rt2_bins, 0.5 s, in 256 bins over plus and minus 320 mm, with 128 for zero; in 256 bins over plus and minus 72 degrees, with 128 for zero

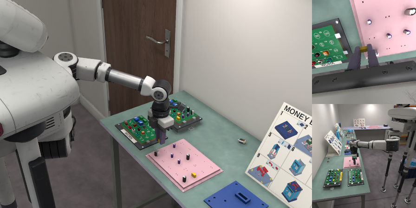R 683 -11 60, 0 0 -100, -15 -99 0, 17. Base. Camera -142 -839 953, 59 61 -53, 72 -69 1

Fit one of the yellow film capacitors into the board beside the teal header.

0 122 160 124 128 128 128 255 128 128 128
